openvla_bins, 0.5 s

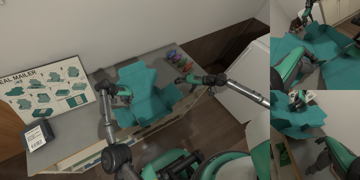R 321 -20 872, -26 40 88, -86 -50 -2, 96, tips 15 -12 123, 23 106 124, 6 107 125, -10 40 66, -21 39 60. L -43 77 804, 10 67 74, -89 39 -24, 0, tips 15 -39 124, 24 -50 126, 6 -52 124, -10 -41 57, -22 -41 52. Base. Camera 1578, 0 -53 -85

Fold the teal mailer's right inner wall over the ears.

95 143 101 120 165 164 255 128 128 128 128 128 128 128 128 128 128 128 128 128 128 128 133 136 126 178 100 135 0 128 128 128 128 128 128 128 128 128 128 128 128 128 128 128 128 128 128
